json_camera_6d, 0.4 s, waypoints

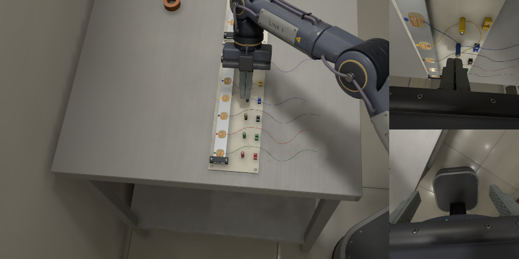R 470 -225 964, 12 41 90, 87 -48 11, 110. L 124 -89 1131, 1 86 51, 99 8 -15, 1. Camera 1898, -12 -41 -90
{"right": {"position": [0.470, -0.225, 0.964], "rotation": [-0.480, -0.773, 0.416, 0.869, -0.482, 0.107], "gripper": 0.110}, "left": {"position": [0.124, -0.089, 1.131], "rotation": [0.165, -0.504, 0.848, 0.986, 0.076, -0.146], "gripper": 0.001}}

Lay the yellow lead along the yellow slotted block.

{"right": {"position": [0.470, -0.226, 0.964], "rotation": [-0.480, -0.773, 0.415, 0.869, -0.482, 0.107], "gripper": 0.110}, "left": {"position": [0.164, -0.086, 1.136], "rotation": [-0.324, -0.497, 0.805, 0.888, -0.453, 0.078], "gripper": 0.005}}
